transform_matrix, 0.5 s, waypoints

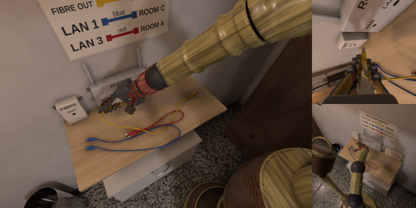R 451 615 141, 16 77 -62, -11 -61 -78, 12. Camera 56 468 624, 62 -9 -78, -17 -99 -1
matrix: 0.981 -0.105 0.164 0.451 -0.194 -0.613 0.766 0.615 0.020 -0.783 -0.621 0.141; gripper: 0.012

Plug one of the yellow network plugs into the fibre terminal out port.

matrix: 1.000 0.000 0.007 0.424 -0.007 -0.119 0.993 0.725 0.001 -0.993 -0.119 0.070; gripper: 0.000
